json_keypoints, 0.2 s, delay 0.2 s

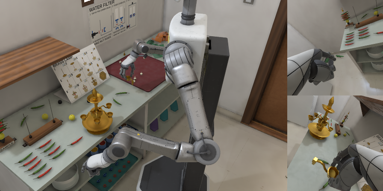R 418 -295 170, -5 2 -100, 75 66 -3, 29, tips 15 29 134, 26 75 135, 6 73 135, -11 47 60. L 344 562 204, 0 0 -100, -99 -17 0, 0, tips 27 -85 102, 31 -119 131, 6 -43 70, -11 -41 64. Base. Camera 26 1246 1189, 14 -79 -60, -98 -20 2
{"right": {"points": [424.7, -297.5, 290.3, 399.9, -311.2, 171.1, 436.6, -278.9, 169.8], "thumb": [15.0, 28.9, 133.9], "index": [26.0, 74.6, 135.3], "middle": [6.0, 73.5, 134.5], "ring": [-10.7, 46.9, 59.9]}, "left": {"points": [343.8, 561.8, 324.2, 334.1, 560.3, 204.2, 353.8, 563.7, 204.3], "thumb": [27.2, -85.2, 101.9], "index": [31.4, -118.5, 131.4], "middle": [5.6, -43.3, 70.1], "ring": [-10.6, -40.7, 63.8]}, "base": [0.0, 0.0, 0.000]}

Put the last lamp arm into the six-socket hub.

{"right": {"points": [488.3, -199.7, 301.8, 470.2, -211.2, 182.5, 490.3, -184.0, 181.6], "thumb": [15.0, 54.9, 124.9], "index": [23.3, 60.5, 131.3], "middle": [7.0, 62.4, 131.5], "ring": [-10.8, 46.9, 59.8]}, "left": {"points": [343.8, 561.9, 323.9, 334.3, 560.3, 203.8, 354.0, 563.7, 203.9], "thumb": [26.9, -84.7, 102.7], "index": [31.2, -117.9, 131.4], "middle": [6.3, -43.0, 68.8], "ring": [-10.6, -40.6, 64.5]}}
